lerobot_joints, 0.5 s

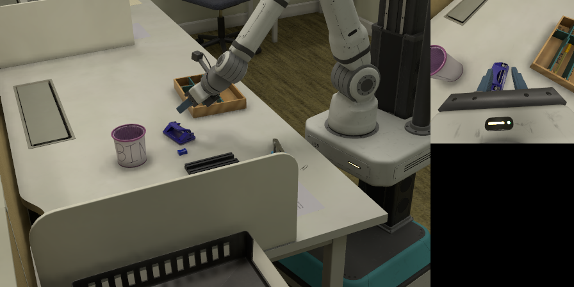R joints 15 14 127 100 -38 122, 496 -258 102, 24 -69 -68, -94 -33 0, 41. Torso joints 311. Base. Camera 1336 1058 870, -50 -70 -50, -80 60 -5
{"j1.pos": 15.2, "j2.pos": 14.3, "j3.pos": 127.1, "j4.pos": 99.5, "j5.pos": -37.7, "j6.pos": 122.3, "grip.pos": 37, "t1.pos": 311.2, "forward.pos": 0.0, "left.pos": 0.0, "turn_left.pos": 0.0}

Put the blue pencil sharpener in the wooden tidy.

{"j1.pos": -0.6, "j2.pos": 31.2, "j3.pos": 103.2, "j4.pos": 124.7, "j5.pos": -66.9, "j6.pos": 132.0, "grip.pos": 37, "t1.pos": 311.2, "forward.pos": -0.2, "left.pos": 0.0, "turn_left.pos": 0.0}
